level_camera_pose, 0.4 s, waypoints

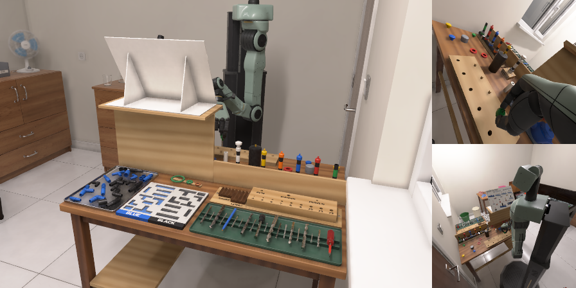R 43 550 1600, 0 100 0, 18 0 -98, 7, tips 20 38 148, 22 74 149, 8 53 76, -14 51 67. Base. Camera 642, 1 35 94, 100 -2 0
R511638650500600500518500402007t500500500i500500500m500500500r500500500 B500500500

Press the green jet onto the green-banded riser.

R540629623500600500518500402000t501510497i501491497r500500501
